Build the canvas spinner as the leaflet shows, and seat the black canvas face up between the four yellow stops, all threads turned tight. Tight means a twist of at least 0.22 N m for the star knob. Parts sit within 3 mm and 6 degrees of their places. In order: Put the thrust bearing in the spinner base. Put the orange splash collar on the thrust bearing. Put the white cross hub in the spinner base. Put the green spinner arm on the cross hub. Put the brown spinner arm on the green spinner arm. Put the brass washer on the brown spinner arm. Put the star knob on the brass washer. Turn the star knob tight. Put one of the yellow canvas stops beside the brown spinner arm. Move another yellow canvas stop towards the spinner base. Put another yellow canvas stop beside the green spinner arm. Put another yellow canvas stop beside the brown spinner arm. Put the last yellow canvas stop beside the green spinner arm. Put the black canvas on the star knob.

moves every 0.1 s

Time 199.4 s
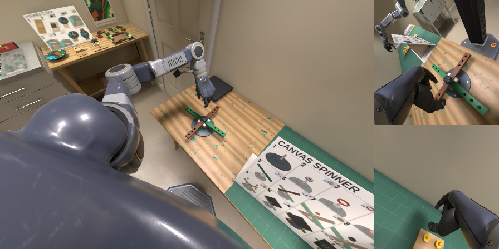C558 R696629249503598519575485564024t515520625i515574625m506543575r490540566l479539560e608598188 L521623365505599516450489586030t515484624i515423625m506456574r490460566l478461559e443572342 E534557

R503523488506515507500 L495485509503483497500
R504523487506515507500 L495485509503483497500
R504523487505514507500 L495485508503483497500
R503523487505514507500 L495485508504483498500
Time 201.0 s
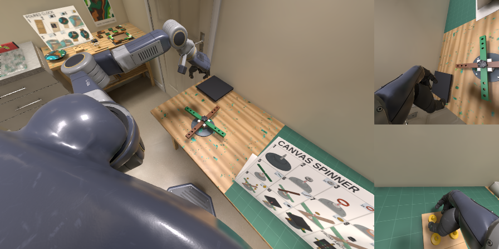C558 R700652238493592539598500518024t515520625i515574625m506543575r490540566l479539560e604605190 L515597383492593536400493495030t515484624i515423625m506456574r490460566l479461560e423559335 E534557

L495485509503483498500
L496485509504483497500
L496485509504483497500
L496485508503483498500
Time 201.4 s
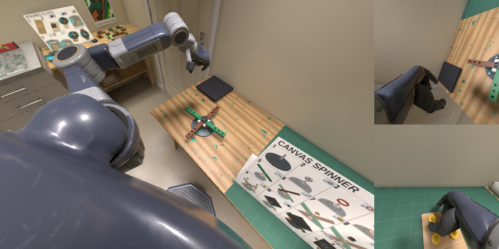C558 R700652238493592539598500518024t515520625i515574625m506543575r490540566l479539560e604605190 L513591387486591538405498469030t515484624i515423625m506456574r490460566l479461560e423554334 E534557

L497487507503486498500
L497490506502489498500
L497494503501493499500
hold
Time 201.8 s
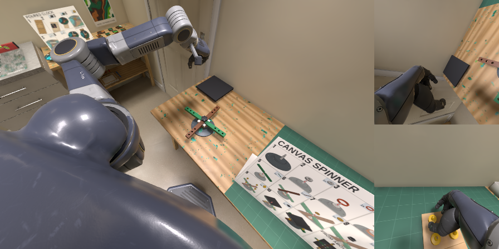C558 R700652238493592539598500518024t515520625i515574625m506543575r490540566l479539560e604605190 L512586390481591537411501454030t515484624i515423625m506456574r490460566l479461560e425550335 E534557

hold
hold
R498509499
R497518499499500500500
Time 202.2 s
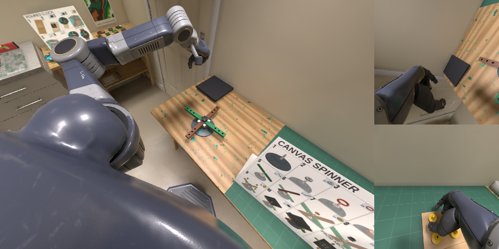C558 R700655238493592538598500518024t515520625i515574625m506543575r490540566l479539560e603605190 L512586390481591537412501453030t515484624i515423625m506456574r490460566l479461560e425550335 E534557

R498519500
R499514500
R499508499
hold
